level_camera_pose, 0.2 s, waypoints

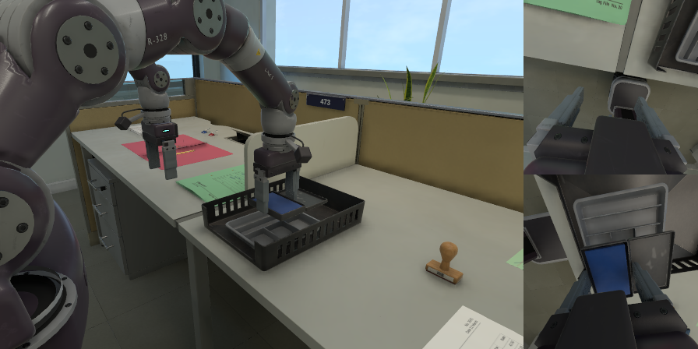R 33 307 664, 0 100 3, 77 -2 64, 75. L -257 282 805, 0 100 0, 63 0 -78, 94. Camera 1178, 0 35 94, 100 0 0
R508577416500600503577498564075 L436570451500600500563500422094

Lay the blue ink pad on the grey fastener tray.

R501582424500600504577498563065
